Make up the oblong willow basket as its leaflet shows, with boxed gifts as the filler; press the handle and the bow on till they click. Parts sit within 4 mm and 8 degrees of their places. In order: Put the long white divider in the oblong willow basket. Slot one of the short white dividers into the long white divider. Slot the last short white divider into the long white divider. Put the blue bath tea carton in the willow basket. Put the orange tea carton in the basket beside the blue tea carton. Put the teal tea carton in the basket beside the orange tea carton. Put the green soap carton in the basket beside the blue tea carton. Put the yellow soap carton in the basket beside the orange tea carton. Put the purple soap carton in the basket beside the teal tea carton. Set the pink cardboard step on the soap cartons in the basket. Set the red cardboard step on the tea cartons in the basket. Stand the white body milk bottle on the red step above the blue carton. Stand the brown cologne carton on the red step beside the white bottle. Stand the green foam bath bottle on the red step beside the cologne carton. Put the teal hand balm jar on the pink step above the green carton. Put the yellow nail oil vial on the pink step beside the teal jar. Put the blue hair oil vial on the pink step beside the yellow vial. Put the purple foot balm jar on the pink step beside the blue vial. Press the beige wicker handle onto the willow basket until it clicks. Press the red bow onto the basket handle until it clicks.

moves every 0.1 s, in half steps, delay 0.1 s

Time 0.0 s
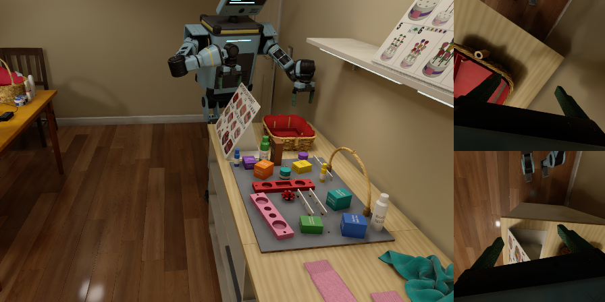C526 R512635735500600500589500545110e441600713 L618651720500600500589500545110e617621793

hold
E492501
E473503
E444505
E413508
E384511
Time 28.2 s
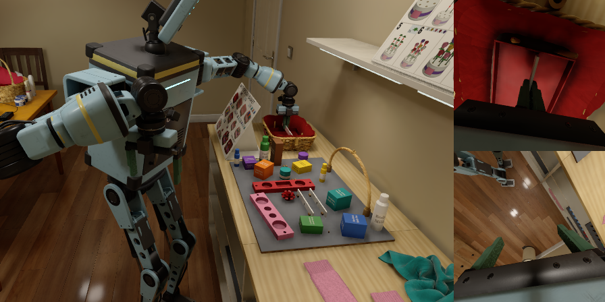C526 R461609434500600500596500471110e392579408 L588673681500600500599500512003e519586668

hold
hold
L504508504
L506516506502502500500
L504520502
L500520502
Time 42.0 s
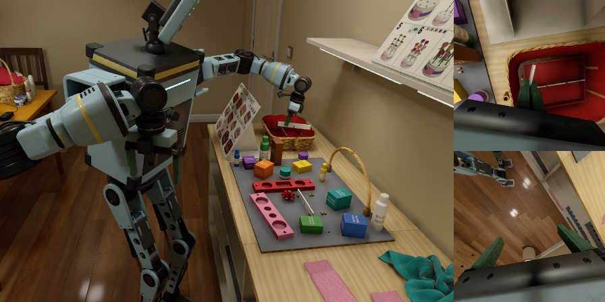C526 R461609434500600500596500471110e392579408 L581654648475597507520498598003e525581664

L491536612498466500500
L492542606498468500500
L493548588498474500500
L496552566500480498500
L498554538
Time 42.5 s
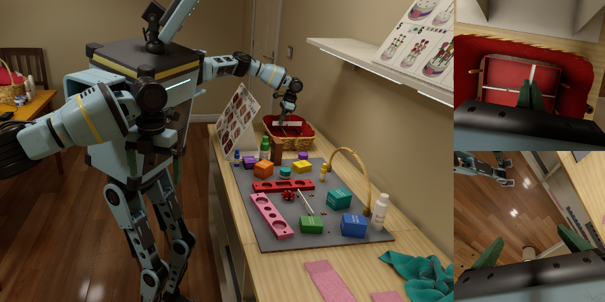C526 R461609435500600500596500471110e392579408 L579665675474596497492501600003e521585667

L499550514500496500500
L500530502e515506485
hold
hold
hold
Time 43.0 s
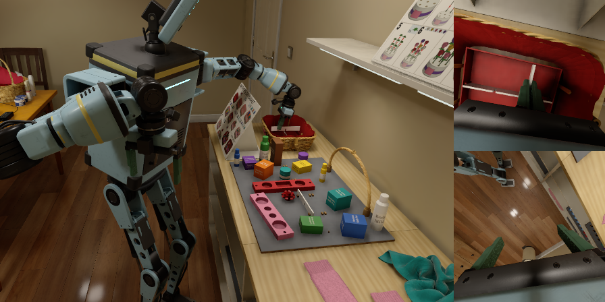C526 R461609434500600500596500471110e392579408 L579673678474597497489500599003e525587663

hold
hold
L500504498
L500510498
L500520498
L500526500
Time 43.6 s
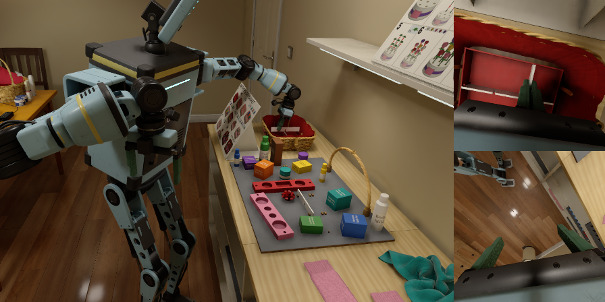C526 R461609434500600500596500471110e392579408 L578674678474596497489500599003e525588663

L500526500
L500520500500498500500
L500514500
hold
hold
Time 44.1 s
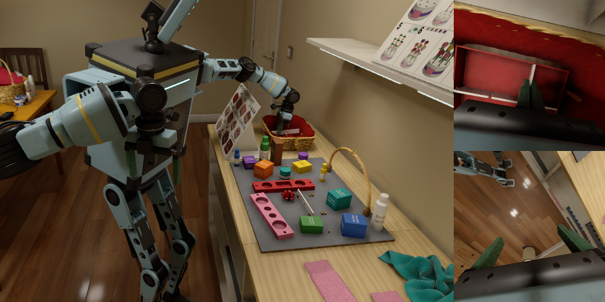C526 R461609434500600500596500471110e392579408 L578679678475597497488500599003e526590662

hold
L500510500
L500516500
L500514500
hold
hold
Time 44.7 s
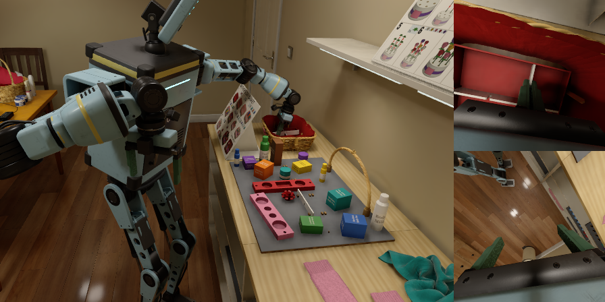C526 R461609434500600500596500471110e392579408 L578680678473596497488500599003e528592660

hold
L500506500500500498515
hold
hold
hold
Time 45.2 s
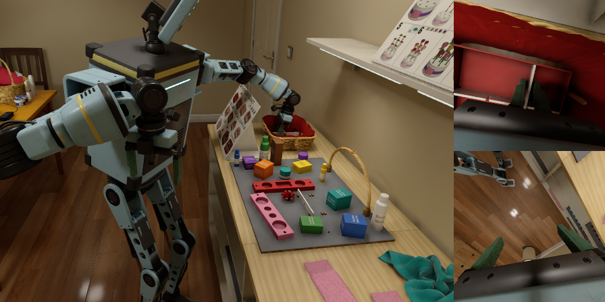C526 R461609434500600500596500471110e392579408 L578681678474596497488500599017e528592660

hold
hold
hold
L500478500
L502454498
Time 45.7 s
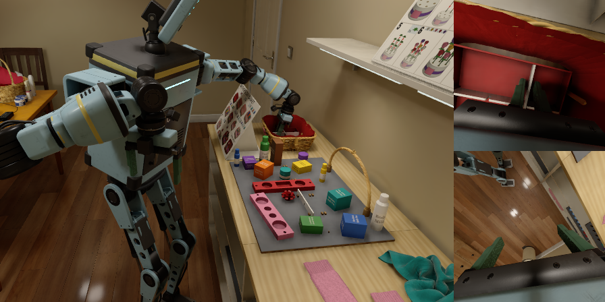C526 R461609434500600500596500471110e392579408 L578681678474597497488500599018e527592660

L505440486500504500500
L510436467500510500497
L522440437500518500507
L529448414500526500500
L534450400500530502500
